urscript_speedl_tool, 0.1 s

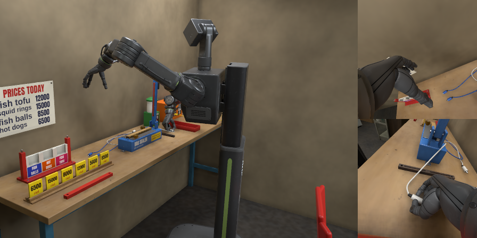R -19 626 2013, 42 89 -15, -69 21 -70, 3, tips 15 27 91, 15 48 92, 5 37 54, -8 36 49, -19 35 44. L -391 274 1575, 0 100 0, 97 0 -25, 81, tips 13 10 103, 18 -89 104, 3 -90 105, -11 -90 102, -24 -88 86. Base. Camera 627, 1 26 97, 100 -4 0

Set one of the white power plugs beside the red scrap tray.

speedl(in_tool([0.000, 0.000, 0.000, 0.00, 0.00, 0.00]), a=5) # right
rq_move(239) # right
set_thumb([0.000, 0.000, 0.000]) # right
set_index([0.000, 0.000, 0.000]) # right
set_middle([0.000, 0.000, 0.000]) # right
set_ring([0.000, 0.000, 0.000]) # right
set_little([0.000, 0.000, 0.000]) # right
speedl(in_tool([0.000, 0.000, 0.000, 0.00, 0.00, 0.00]), a=5) # left
rq_move(0) # left
set_thumb([0.000, 0.000, 0.000]) # left
set_index([0.000, 0.000, 0.000]) # left
set_middle([0.000, 0.000, 0.000]) # left
set_ring([0.000, 0.000, 0.000]) # left
set_little([0.000, 0.000, 0.000]) # left
set_base([0.000, 0.000, 0.00])
